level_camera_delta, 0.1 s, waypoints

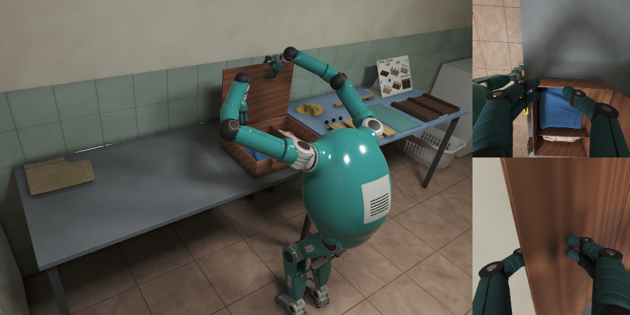R 228 720 2000, -41 64 65, 34 77 -54, 46, tips 0 -32 144, 12 31 146, -12 32 146. L 73 850 1552, -1 100 -1, -55 1 84, 36, tips 0 27 145, 12 -26 147, -12 -26 146. Base. Camera 1153, 4 55 83, 100 -8 0

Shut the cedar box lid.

R504499494504500501490t500506499i500496500m500493500 L500500500500501500501t500500500i500499500m500500500 B500500500
